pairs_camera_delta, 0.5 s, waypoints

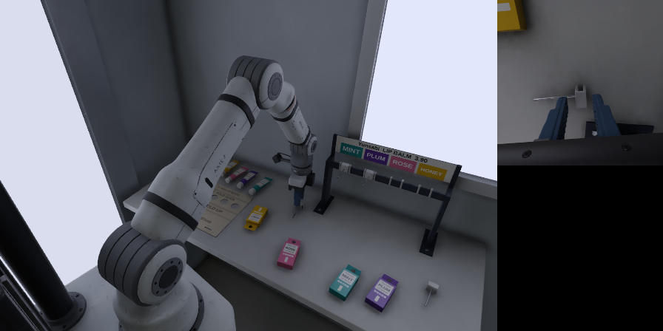R 175 116 1104, 3 83 56, 42 -52 75, 30. Base. Camera 1594, -4 -82 -57

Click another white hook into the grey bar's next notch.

position x=+3 y=+15 z=+10 rotation rx=+0.3 ry=+0.5 rz=+0.0 | base forward=+0 left=+0 turn_left=+0.0
